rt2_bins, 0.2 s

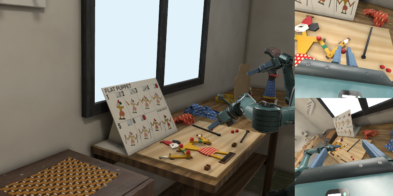R 348 -213 319, 68 67 -29, 56 -73 -40, 110. L 477 152 83, 69 -20 -69, -27 -96 1, 16. Base. Camera 194 1544 514, 39 -89 -22, -91 -41 4

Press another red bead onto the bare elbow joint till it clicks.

0 128 128 128 128 128 128 0 119 153 120 127 127 132 255 128 128 128
